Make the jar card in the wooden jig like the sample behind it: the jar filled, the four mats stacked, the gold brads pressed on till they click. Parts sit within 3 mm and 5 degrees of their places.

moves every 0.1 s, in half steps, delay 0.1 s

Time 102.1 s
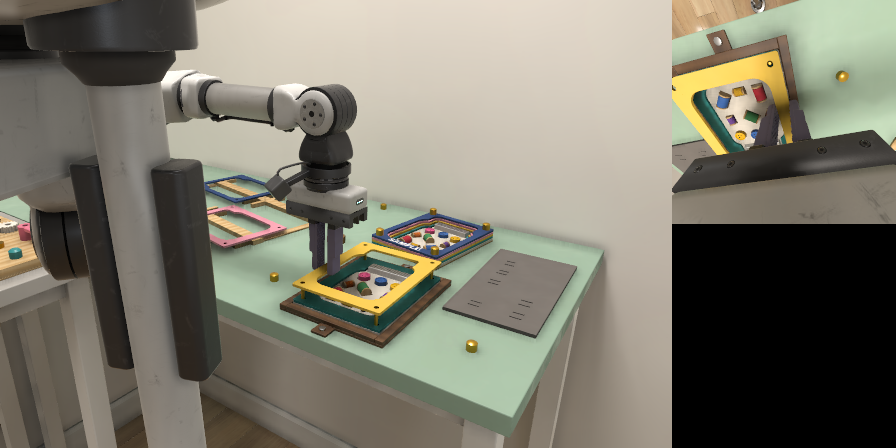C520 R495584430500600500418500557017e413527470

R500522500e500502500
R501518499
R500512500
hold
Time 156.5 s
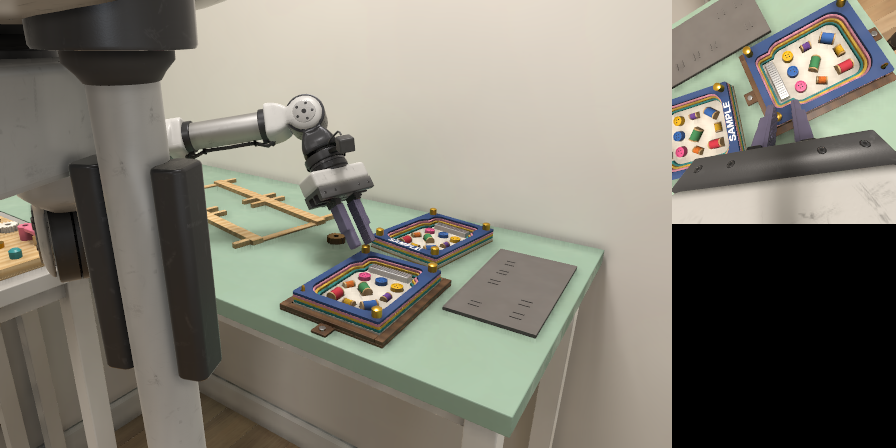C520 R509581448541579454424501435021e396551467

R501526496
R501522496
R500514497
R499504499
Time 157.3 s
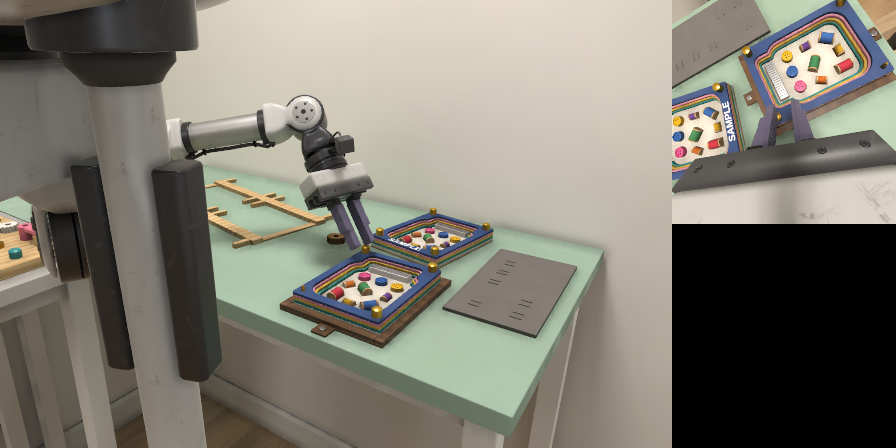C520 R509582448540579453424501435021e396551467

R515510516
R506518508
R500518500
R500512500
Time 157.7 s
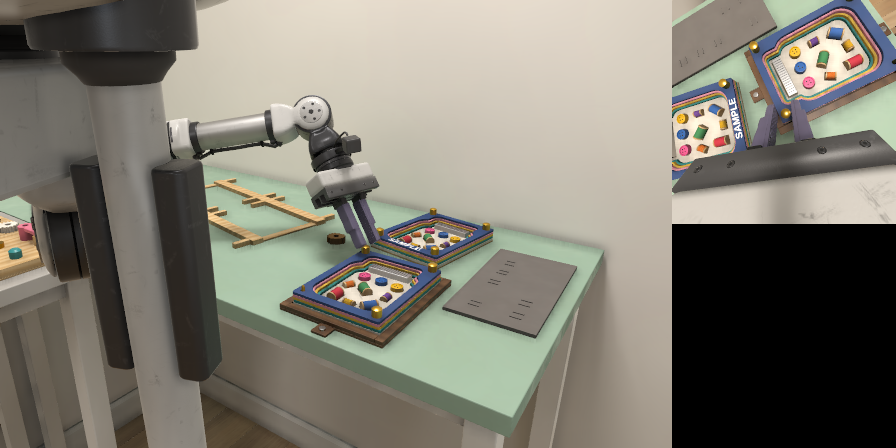C520 R512583451540579453424500435021e399551468

hold
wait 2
R500500500500500500487
hold
hold
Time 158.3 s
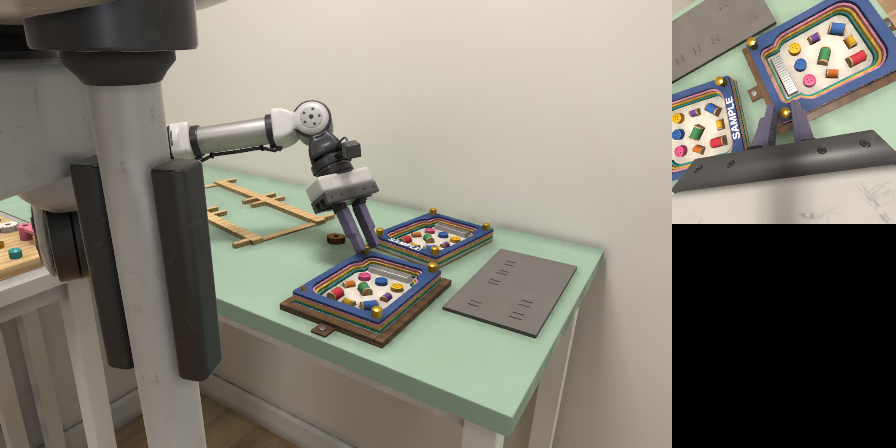C520 R512584451540579453424500435021e399552468

hold
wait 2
R500498500500500500495
R500494500
hold
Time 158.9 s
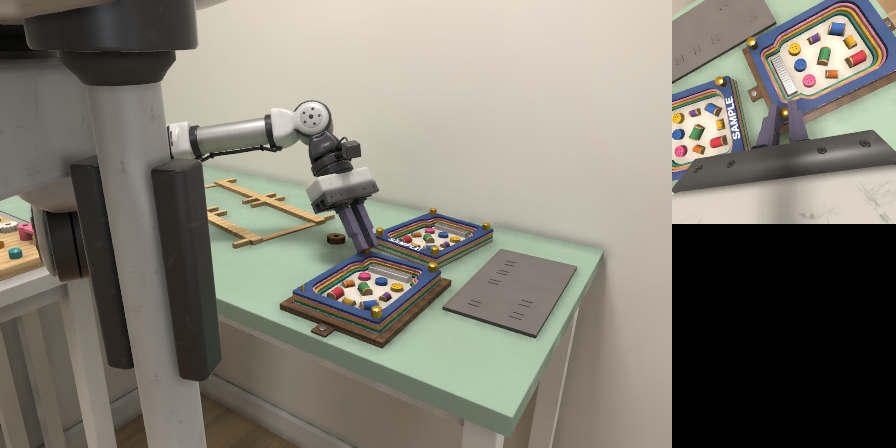C520 R512584451540579453424500435013e399552468

R500496500
R500498500
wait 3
R500502500
R500506500
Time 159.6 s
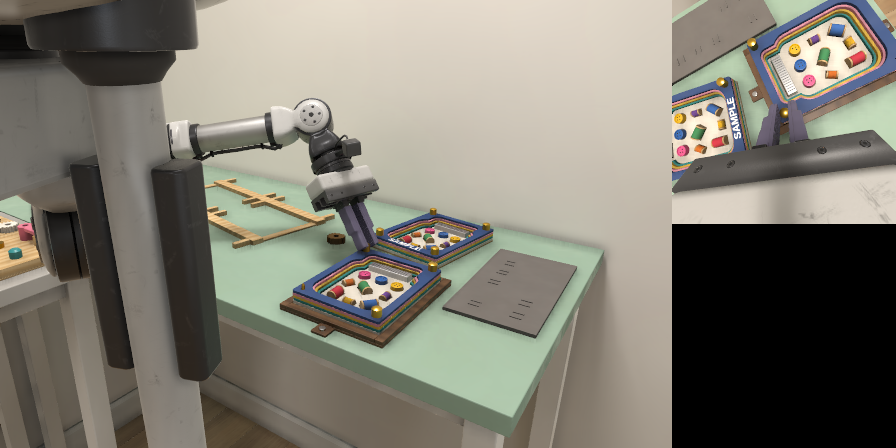C520 R512583451540579453424500435013e399551468

hold
hold
hold
R500500500500500500512
hold
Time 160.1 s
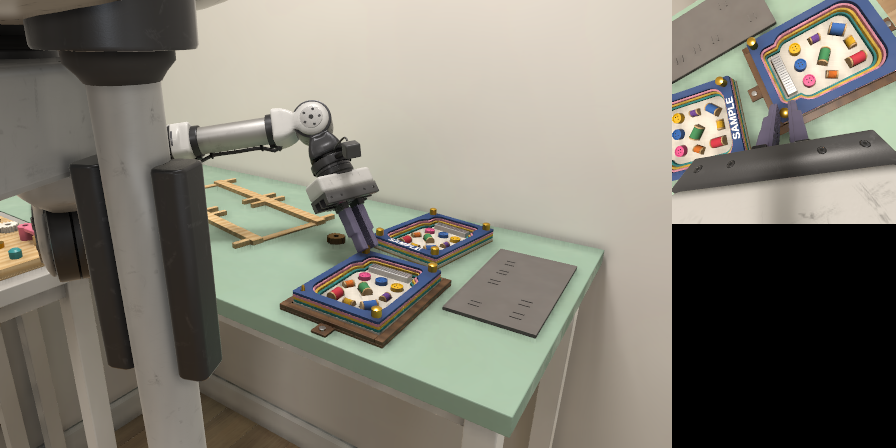C520 R512584451540579453424500435013e399552468

hold
hold
R500498500
R500486500
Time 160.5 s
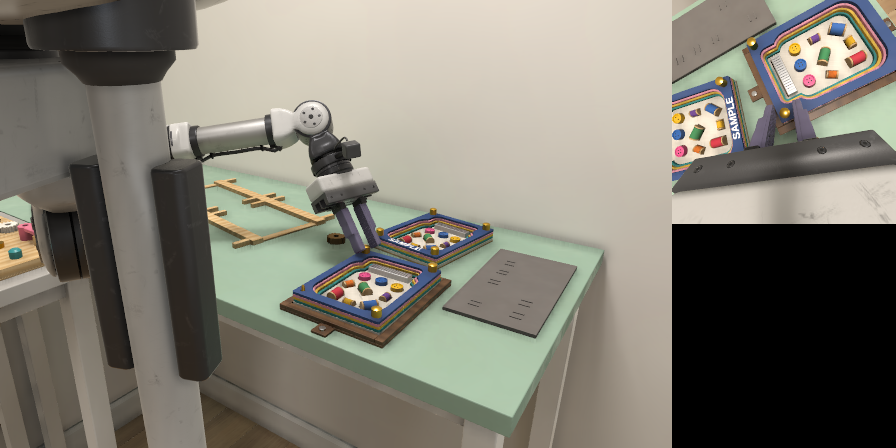C520 R512584451540579453424500435025e399552468

R494474500
R468472503501504501500
R432480506504508504500
R400490508506510505500
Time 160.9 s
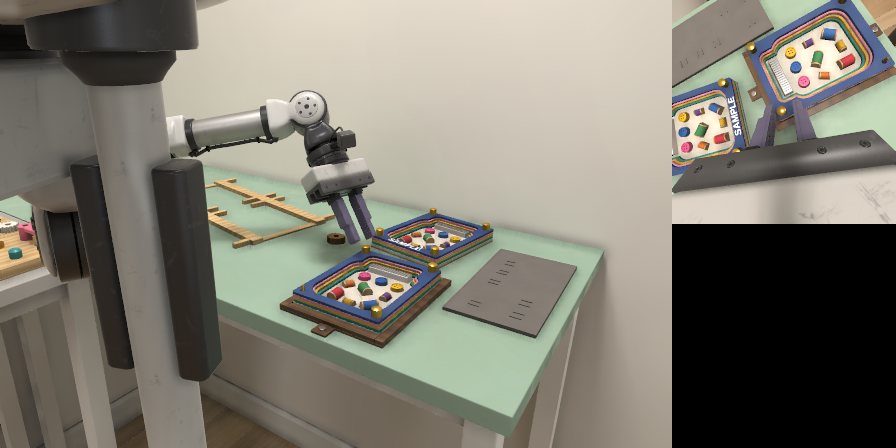C520 R510580451539579453423500436025e398550468

R380498512509512508500e417492454
R370504514513514509500e414488445
R368502514515516511500
R368504514516516512500
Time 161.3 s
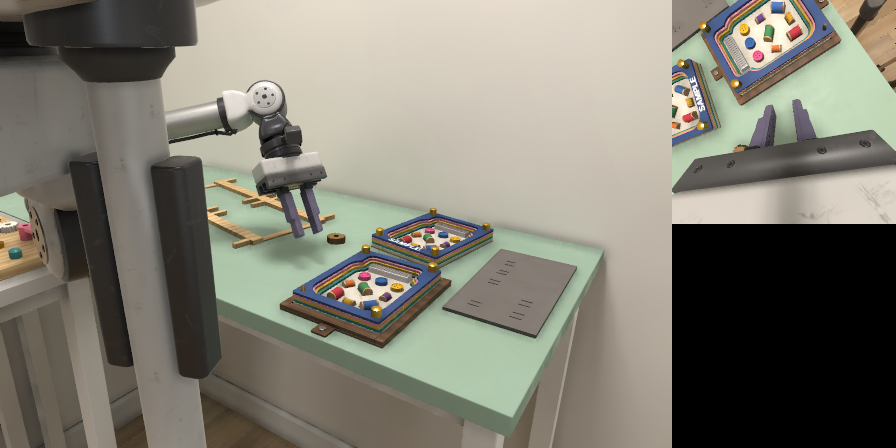C520 R484579454531585456418501443025e382549459

R368504514515516511500
R368504514515514511500
R373506514512514508500e429498421
R393512510510512507500e443476426
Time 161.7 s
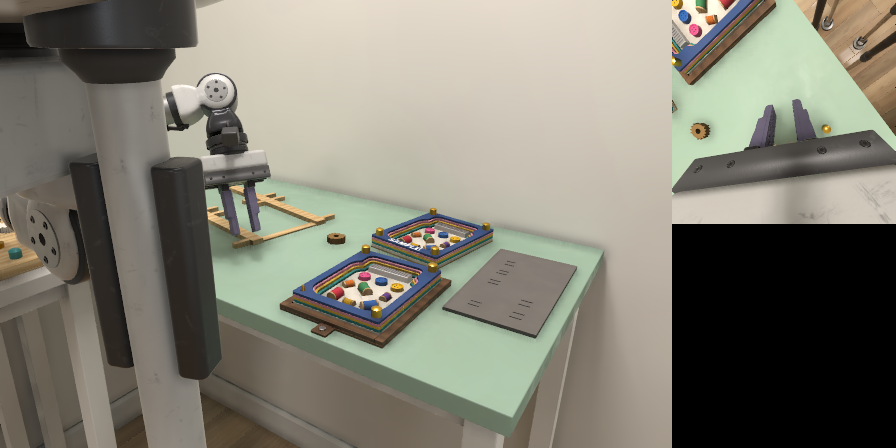C520 R458580457521590463413501451025e366549445

R418520509506510505500e458472439
R449526505e476488461
R475526504
R492520500500502500500
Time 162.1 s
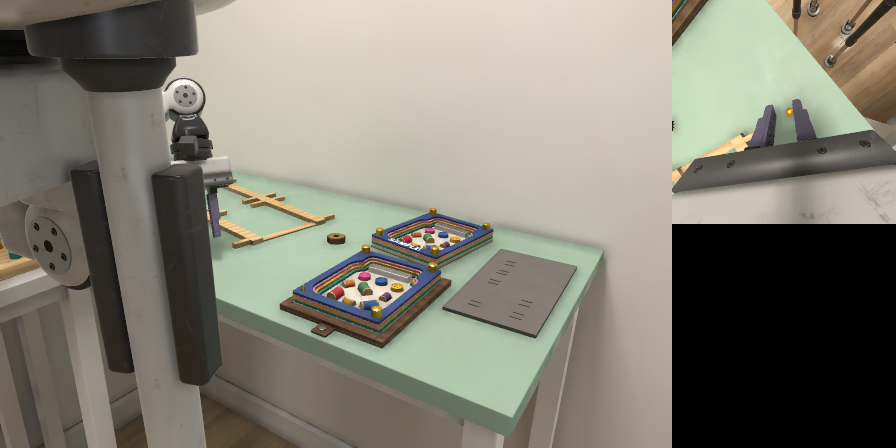C520 R444583458517592465410500456025e357545433

R499512501
hold
hold
hold
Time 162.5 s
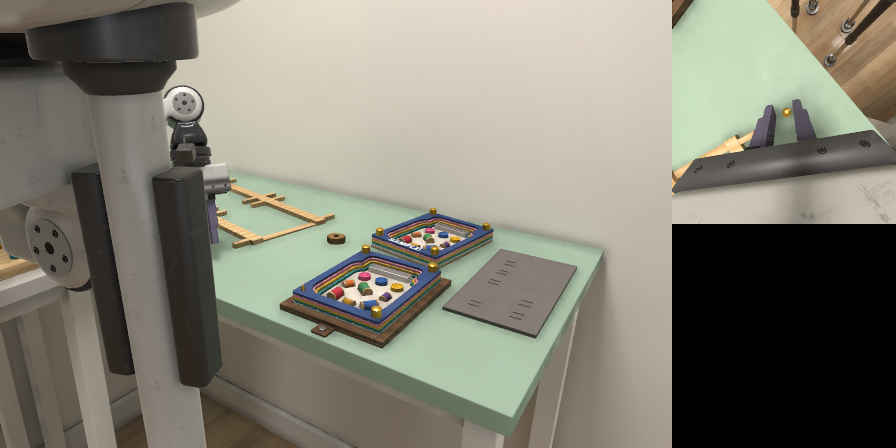C520 R442586458517592465410500457025e356547432

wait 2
R499510501
R497520503
R497526503
R499522501
R501516501
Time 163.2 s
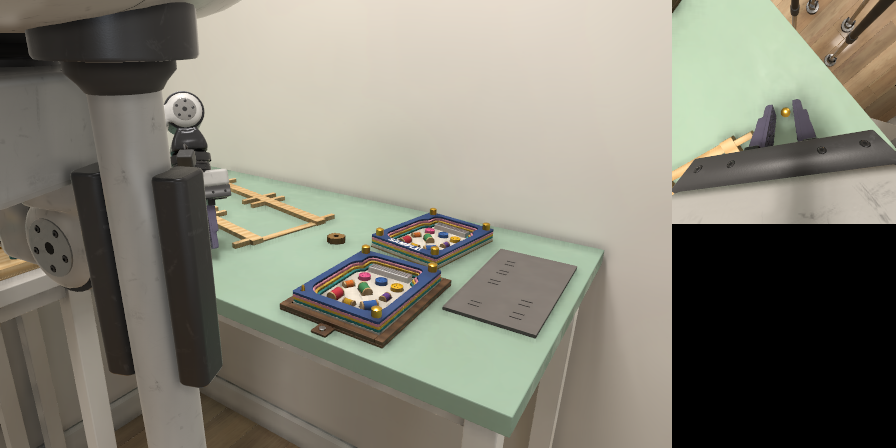C520 R442589459517592465410500457025e356549432

R500510500
R500506500
hold
hold
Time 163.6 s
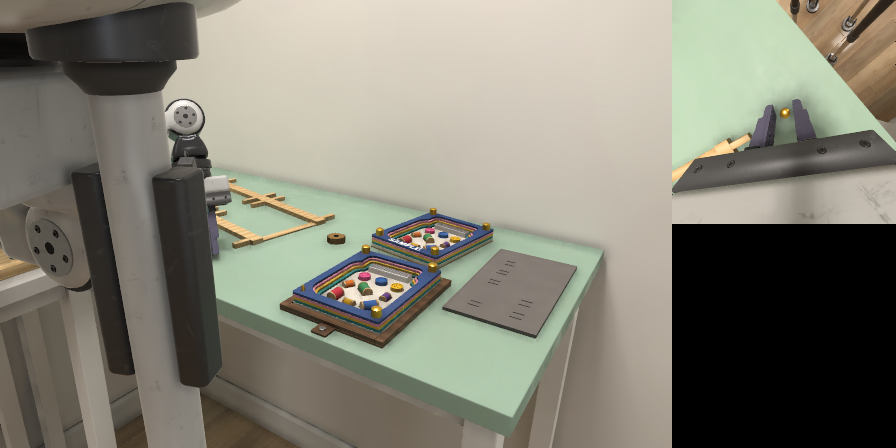C520 R442592459517592465410500457025e356550432

hold
R500500500500500500483
hold
hold
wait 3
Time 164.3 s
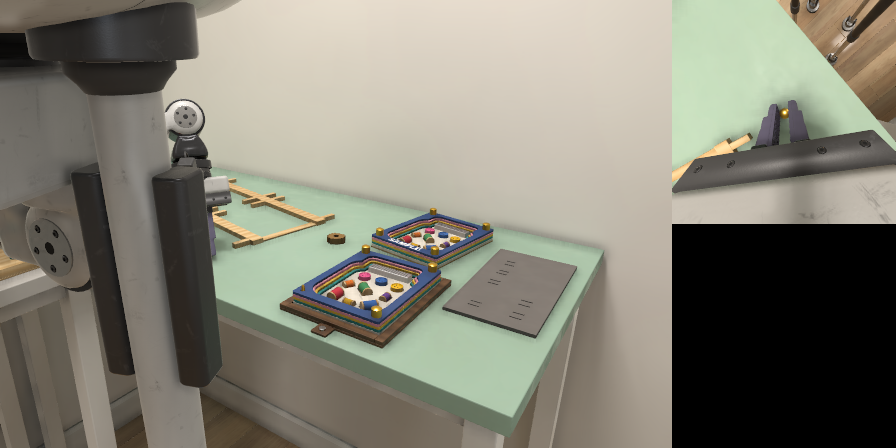C520 R442592459517592465410500457013e356550432

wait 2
R500492500
R500480500
R508464494
R522450482500504500500
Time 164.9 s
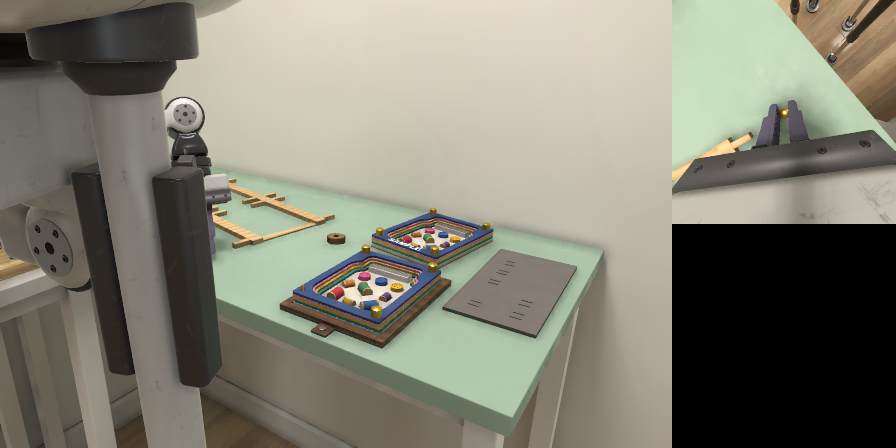C520 R442591459517592465410500457013e356550432

R545448466500508500500
R569460446500512500500
R585476431499512501500
R593490425499514501500e556470566
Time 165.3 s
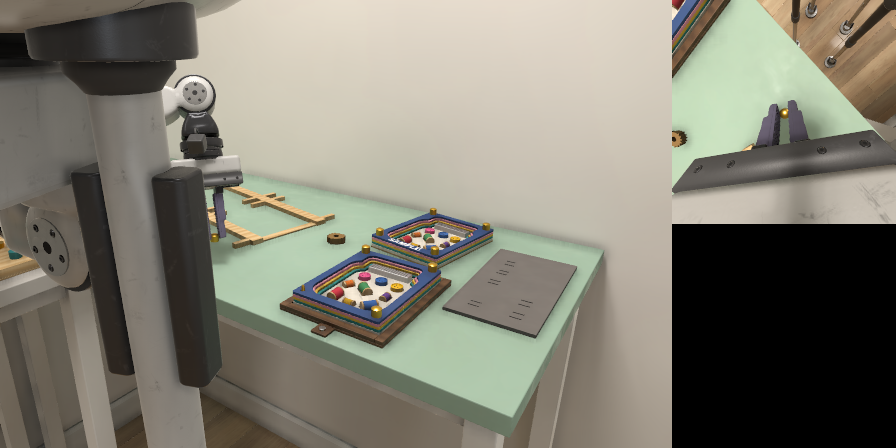C520 R450581452515592465408500461013e360544437

R593498425499514499500e564474567
R592500424500514497500e572474566
R587500420499514499500e582474567
R586500416499514499500e592472566
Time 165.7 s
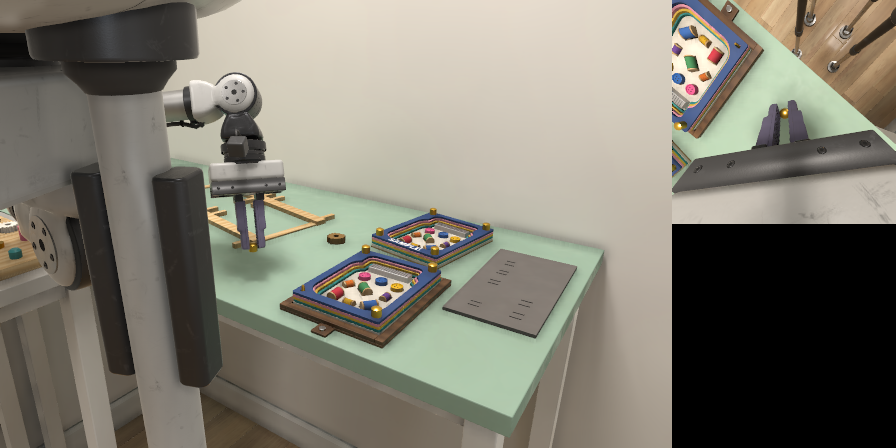C520 R469579437511592463404500471013e373538451

R575502419499512499500
R558502431499510499500
R540502447499508499500
R527504465
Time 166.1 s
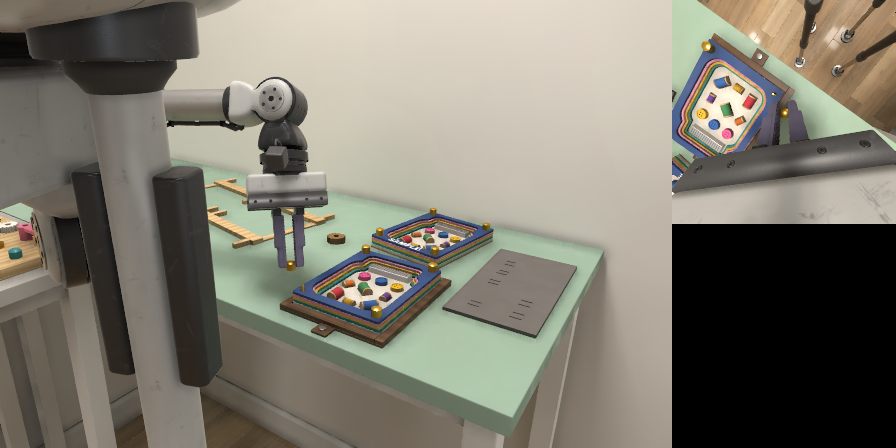C520 R484579421508592462402499479013e390532462

R516506480500502500500
R507506490500502500500
R503506497
hold
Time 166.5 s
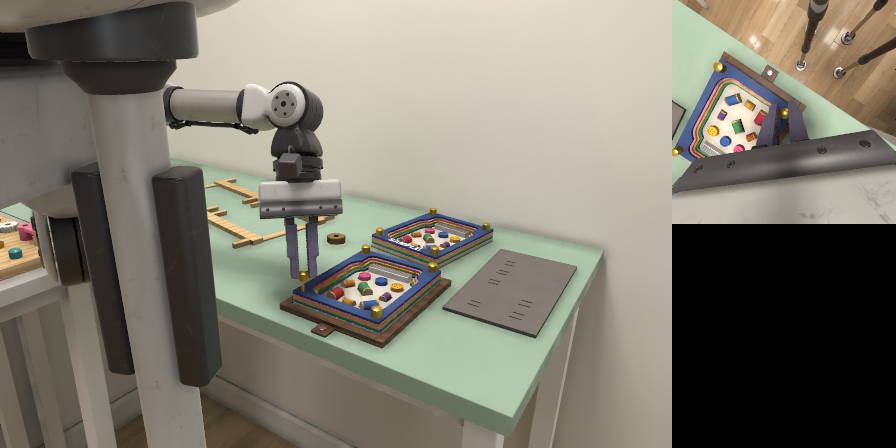C520 R487580416507592462402500481013e397531465

hold
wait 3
R499504501
R499510501
R499512501
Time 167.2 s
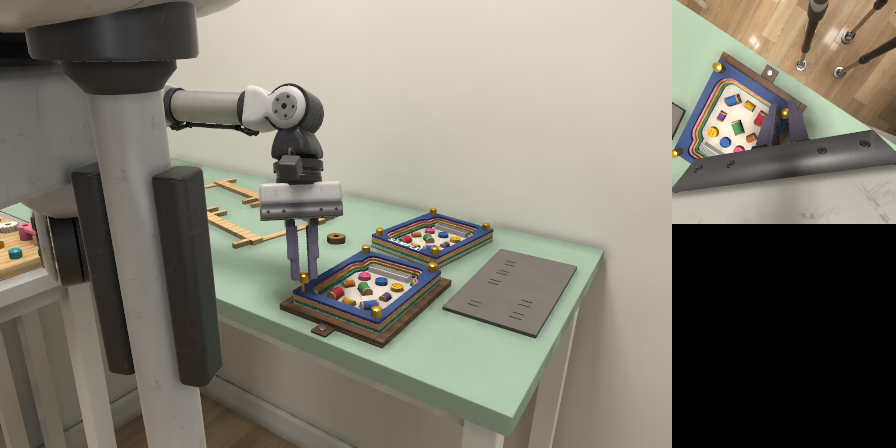C520 R488581416507592461402500482013e397531465

R500512500
R500512500
R500512500
R500508500
